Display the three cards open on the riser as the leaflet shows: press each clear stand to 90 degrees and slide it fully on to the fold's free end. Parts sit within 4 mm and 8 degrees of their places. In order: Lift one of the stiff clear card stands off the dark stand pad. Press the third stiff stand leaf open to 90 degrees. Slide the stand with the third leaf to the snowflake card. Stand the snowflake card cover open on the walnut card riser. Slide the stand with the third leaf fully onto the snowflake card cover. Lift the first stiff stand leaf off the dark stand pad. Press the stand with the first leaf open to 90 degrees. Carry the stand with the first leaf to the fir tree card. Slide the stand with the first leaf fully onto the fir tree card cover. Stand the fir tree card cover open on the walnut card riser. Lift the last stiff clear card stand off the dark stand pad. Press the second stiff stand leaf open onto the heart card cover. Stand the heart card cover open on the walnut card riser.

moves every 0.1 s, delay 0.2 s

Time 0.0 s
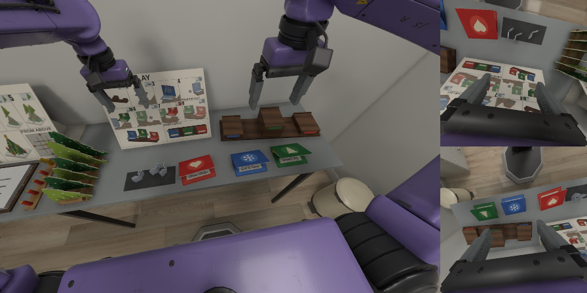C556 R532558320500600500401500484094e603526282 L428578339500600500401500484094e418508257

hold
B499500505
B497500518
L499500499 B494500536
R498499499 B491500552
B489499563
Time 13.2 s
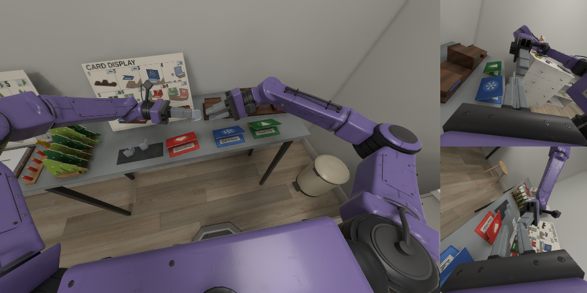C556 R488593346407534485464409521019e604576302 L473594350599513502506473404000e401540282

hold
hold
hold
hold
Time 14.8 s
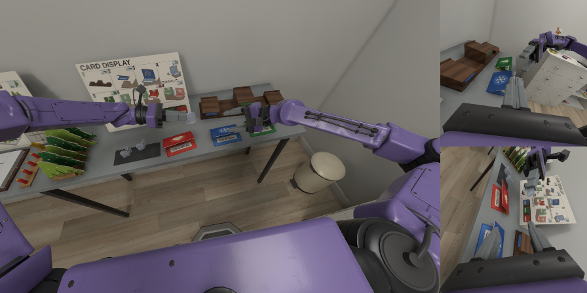C556 R509606350416546529472418549059e621570284 L467599351595524521525482405000e400533275

R507533510498513497500 L492505501503494505500
R498528509 L494504501502495504500
R496518506
hold
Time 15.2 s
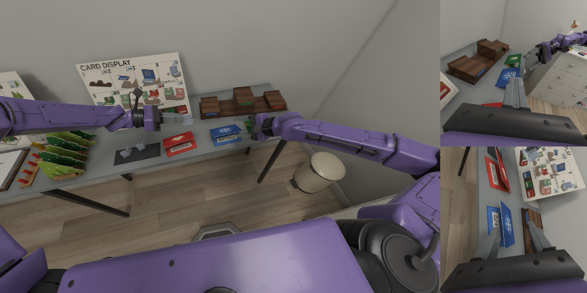C556 R517617352429552547482422560059e624570280 L463601351590530531536489407000e399530272

hold
hold
hold
hold
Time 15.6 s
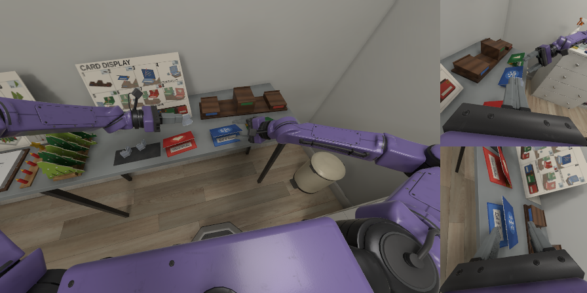C556 R516621354430553548483422560059e622571282 L463601351588532534539491408000e399529271

R493506504
R487511507 L500500500
R482515510
R481515512
R483513511
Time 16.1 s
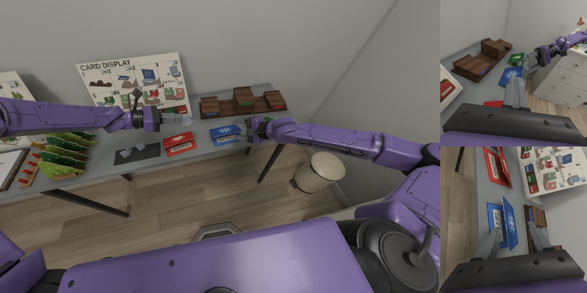C556 R514623355430553548483422560059e621572285 L463601351588532534539491408000e399529271

R485510510500501501500
R491507506
hold
R499501501500500500500
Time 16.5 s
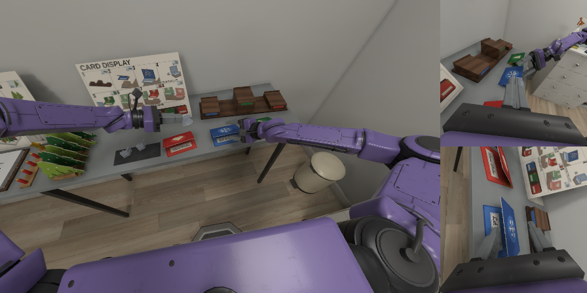C556 R509627358430553548483422561059e616574291 L463601351588532534539490408000e399529271

R500500500500500500460
R500500500500500500460
R500500500500500500460
R500500500500500500481
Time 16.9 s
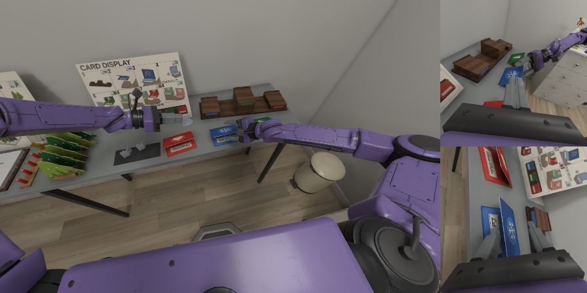C556 R508628359430553548484422561045e615575292 L463601351588532534539491408000e399529271

hold
hold
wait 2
R499488502496500499500
R499474505492500497500
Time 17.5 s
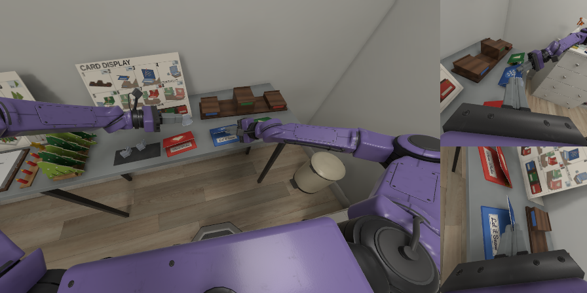C556 R508628359430553548484422561005e615575292 L463601351588532534539490408000e399529271

R499456508488501496500
R499446509485503496500
R500443509486505497500e492471505
R500446508488506498500e493477504
